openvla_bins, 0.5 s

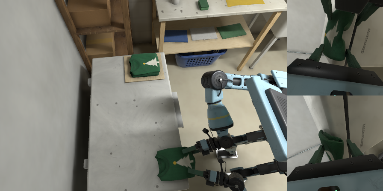R 233 307 1059, -87 39 30, 45 39 81, 72. L 245 391 1007, -91 -9 40, 33 42 85, 68. Base. Camera 1940, -3 -48 -88

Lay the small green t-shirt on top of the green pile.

127 127 125 129 136 124 111 127 127 126 130 145 119 103 128 128 128
